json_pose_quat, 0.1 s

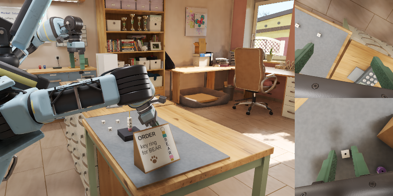R 590 -289 49, 35 -35 -87, -69 -72 1, 28. L 458 196 307, 0 0 -100, 0 100 0, 110. Base. Camera -3 -913 425, 62 74 -25, 77 -64 -1
{"right": {"position": [0.590, -0.289, 0.049], "rotation": [0.100, 0.897, -0.360, 0.237], "gripper": 0.028}, "left": {"position": [0.458, 0.196, 0.307], "rotation": [0.000, 0.000, -1.000, 0.000], "gripper": 0.110}, "base": [0.000, 0.000, 0.000]}

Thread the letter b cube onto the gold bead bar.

{"right": {"position": [0.589, -0.289, 0.047]}}
